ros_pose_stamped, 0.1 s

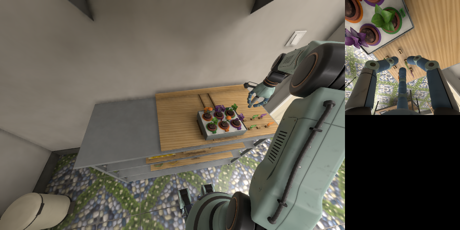R 438 -348 162, 2 2 -100, 51 -86 0, 23, tips 0 -19 147, 17 10 147, -16 10 147. Base. Camera 48 198 668, 60 -10 -79, -16 -99 0
pose: {position: {x: 0.4384, y: -0.3480, z: 0.1617}, orientation: {x: -0.964, y: -0.267, z: -0.011, w: 0.006}}
gripper: {position: 0.0229}
thumb: {thumb_x: 0.0000, thumb_y: -0.0191, thumb_z: 0.1468}
index: {index_x: 0.0174, index_y: 0.0101, index_z: 0.1469}
middle: {middle_x: -0.0164, middle_y: 0.0098, middle_z: 0.1468}
base: {forward: 0.0000, left: 0.0000, turn_left: 0.000}

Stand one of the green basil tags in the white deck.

pose: {position: {x: 0.4253, y: -0.3905, z: 0.1347}, orientation: {x: -0.966, y: -0.258, z: -0.005, w: 0.003}}
gripper: {position: 0.0233}
index: {index_x: 0.0174, index_y: 0.0106, index_z: 0.1467}
middle: {middle_x: -0.0165, middle_y: 0.0099, middle_z: 0.1468}
base: {forward: 0.0000, left: -0.0001, turn_left: 0.000}
